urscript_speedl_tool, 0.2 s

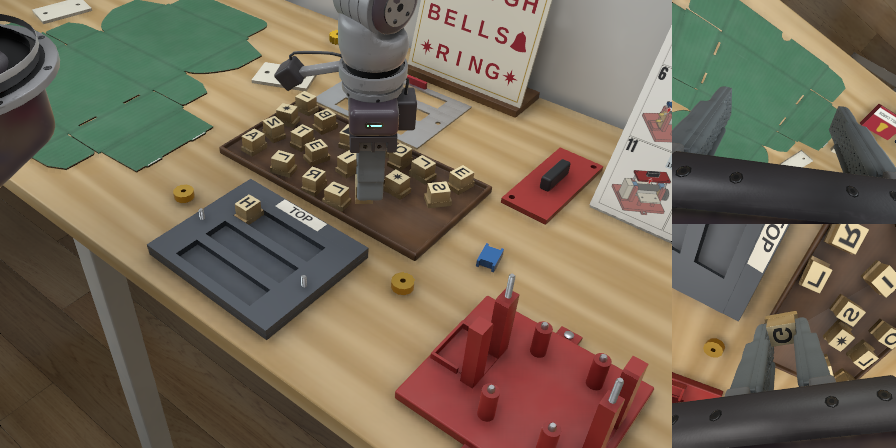R 33 525 671, -1 100 0, -1 0 100, 23. L -503 344 932, 0 100 0, -95 0 30, 94. Base. Camera 1396, -1 66 75, 100 1 0

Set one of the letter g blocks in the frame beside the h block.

speedl(in_tool([0.071, -0.011, -0.005, 0.03, -0.02, 1.94]), a=5) # right
rq_move(255) # right
speedl(in_tool([0.000, 0.000, 0.000, 0.00, 0.00, 0.00]), a=5) # left
rq_move(0) # left
set_base([0.000, 0.000, 0.00])
